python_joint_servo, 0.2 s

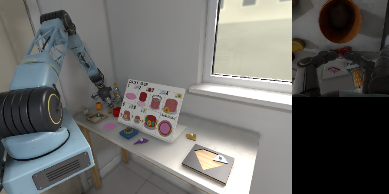R joints -65 56 -10 88 -11 29 -10, 534 633 772, 28 0 -96, 18 98 5, 17, tips 0 -21 158, 30 123 158, 0 19 160, -30 123 158. Torso joints 489. Camera 102 -534 1326, 52 76 -38, 81 -58 -6
arm.servo_j([-1.134, 0.971, -0.183, 1.531, -0.190, 0.512, -0.183])
arm.gripper.move(0.017)
arm.move_thumb(0.000, -0.021, 0.158)
arm.move_index(0.030, 0.123, 0.158)
arm.move_middle(0.000, 0.019, 0.160)
arm.move_ring(-0.030, 0.123, 0.158)
torso.move(0.489)

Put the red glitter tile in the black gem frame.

arm.servo_j([-1.130, 0.972, -0.182, 1.527, -0.190, 0.514, -0.186])
arm.gripper.move(0.018)
arm.move_thumb(0.000, -0.022, 0.158)
arm.move_index(0.030, 0.125, 0.157)
arm.move_ring(-0.030, 0.125, 0.157)
